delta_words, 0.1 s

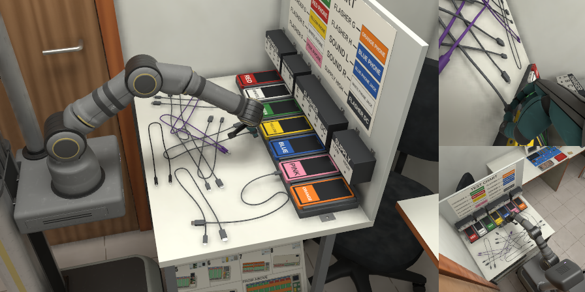R 98 932 1158, 32 94 13, -24 -5 97, 2, tips 15 28 90, 15 49 91, 6 38 53. Base. Camera 1760, -1 65 76, 100 1 0

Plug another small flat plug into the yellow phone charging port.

R right 3 up 1 away 1 ccw 1 close 2t501507497i501494496m500500500
